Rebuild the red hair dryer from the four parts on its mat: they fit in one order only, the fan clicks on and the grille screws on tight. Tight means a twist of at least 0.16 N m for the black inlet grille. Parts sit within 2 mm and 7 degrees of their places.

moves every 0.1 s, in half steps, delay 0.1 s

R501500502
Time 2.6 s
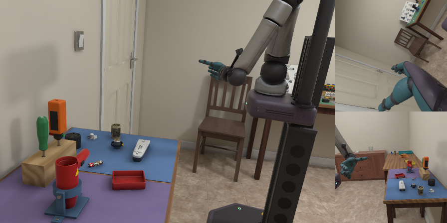C516 R549533568422485560557521579096t515488623i521606624m504606625r487607622l472604602e609458513

B501502500
B503509500
B505519500
B508529501
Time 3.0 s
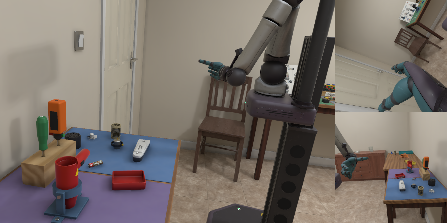C516 R548532567422485560557521579096t515488623i521606624m504606625r487607622l472604602e608458512

B510537501
B512545501
B514552500
B516558501
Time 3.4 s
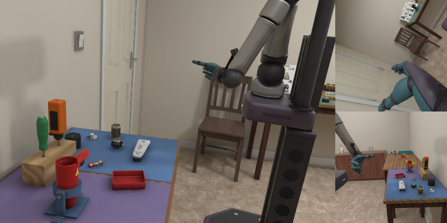C516 R539533552421485560557521580096t515488623i521606624m504606625r487607622l472604602e600458499

B517562501
B518565501
B519567501
B519568501
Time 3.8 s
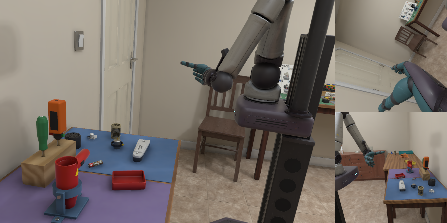C516 R525533528421485560557521580096t515488623i521606624m504606625r487607622l472604602e586458476

B518567501
B517565501
B517562501
B516557501
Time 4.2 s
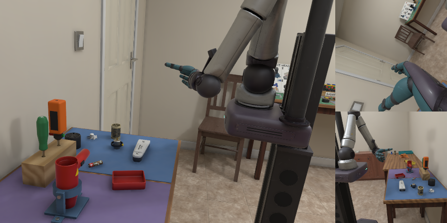C516 R509533503421485560556521580096t515488623i521606624m504606625r487607622l472604602e571458451

B514551501
B512544501
B510536501
B508528501
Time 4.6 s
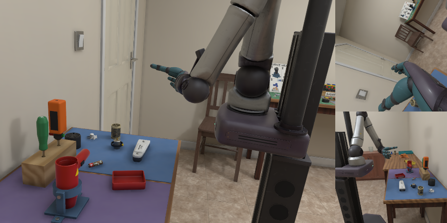C516 R498533484421485559556521580096t515488623i521606624m504606625r487607622l472604602e559458432

B505519500
B503509500
hold
hold
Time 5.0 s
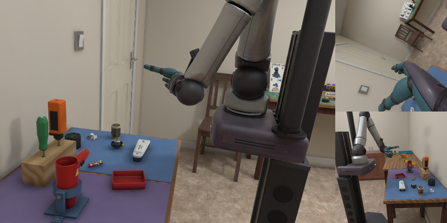C516 R494533478421485559556521580096t515488623i521606624m504606625r487607622l472604602e555458424

hold
hold
hold
hold
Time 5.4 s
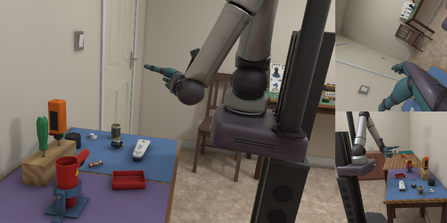C516 R494533479421485559556521580096t515488623i521606624m504606625r487607622l472604602e555458424

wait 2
Rm500497500
Ri498500500m500480498r500487501l500497502
Ri496500500m501453483r500460494l502476507
Ri495500500m502445459r502440468l506444494
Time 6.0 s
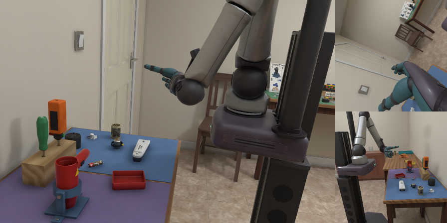C516 R494533478421485559556521580096t515488623i520606624m504592624r487598622l472602604e555458424

Rm502462455r503450451l507440465
Ri498500500m501486468r503477455l504464454
Rl501492468
Rl500501486
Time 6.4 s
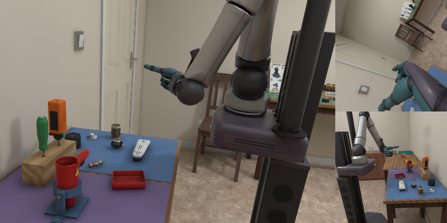C516 R494533478421485559556521580071t515488623i516605624m506544576r490540572l478538568e555458424

Rt500502501i500498501r500500497l501501494
R493508510497500492500t500512501i500489501
R481518522490500483500i500488501
R469528533479500466500t500513501i500487500
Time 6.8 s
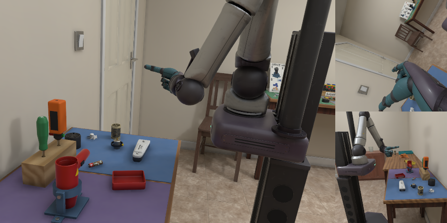C516 R494533479421487559556521580062t515493624i515597626m506544574r490540567l479539560e555458424

R463534540470500450500i500488500
R461534544463498437500t500506499i500494500
R462530543461498431500t500508499i500495500
R461528541460498430500t500508500i500490500m500500499r500501499
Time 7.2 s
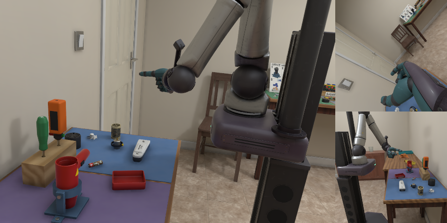C516 R488540485421518559562517577044t515505625i516585625m506544574r490540566l479539559e553454433

R463526540462498429500t500499500i500498500m501500500
R458528541462496429500t500510499i500490499m500500499r500500499
R457530542463494427500t500501500i500503500m500500501r500500501
R450538550465492426500r500500501
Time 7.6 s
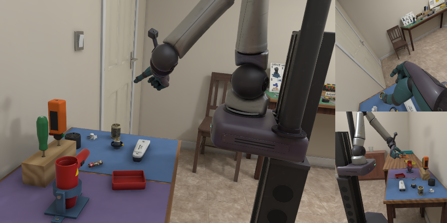C516 R482546491436558551566507575032t515513624i515576625m506544574r490540566l479539559e554450446

R443546555468490427500
R432562566478488434500e386544480
R425578576489482448500e365562476
R421594584502476473500m500500499
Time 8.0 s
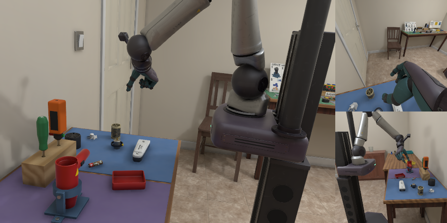C516 R473555499462585538563493578036t515511625i515582625m506544575r490540566l479539559e542453446

R423604587508470501500
R431608584505468516500
R439608578493468520500
R448602564483472510500
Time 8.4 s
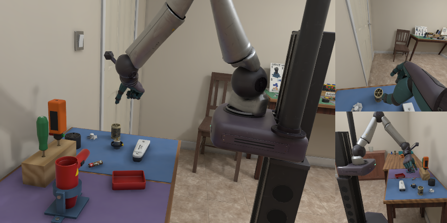C516 R460571512459585534550489586036t515511625i515582625m506544574r490540566l479539559e522465442

R460592550478478501500
R474580532482484496500e445542536
R488568517
R498554507493494498500
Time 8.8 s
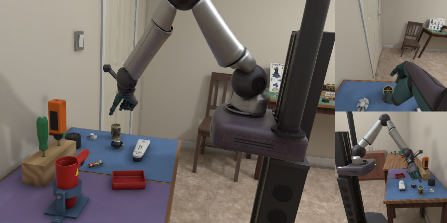C516 R453586519455587521540499592037t515511625i515582625m506544574r490540566l479539559e510473447

R501540502
R503526500
R503516500500500500500
hold
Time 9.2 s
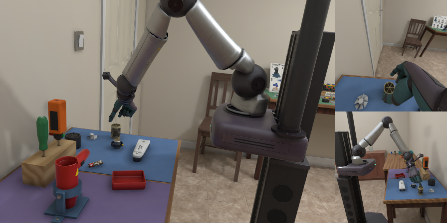C516 R452593520456588518538500592037t515511625i515582625m506544574r490540566l479539559e505478447

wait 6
R504498502
hold
hold
hold
R506502505i500499500
R509508506t500505500i500494500r500500499
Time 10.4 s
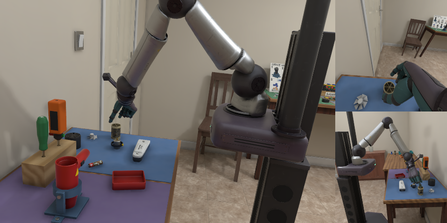C516 R453593520456588518538500592037t515511625i515582625m506544574r490540566l479539559e505479447

R509514506t500504500i500497500
R507520502t500505500i500495500
R503524500t500501500i500501500
R503526500
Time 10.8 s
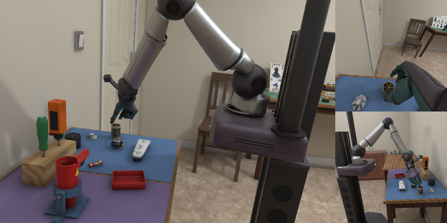C516 R454595520456588518538500592030t515515625i515578625m506544574r490540566l479539559e504480446

R503528500t500499500
R501526502
R501522502
R501516502
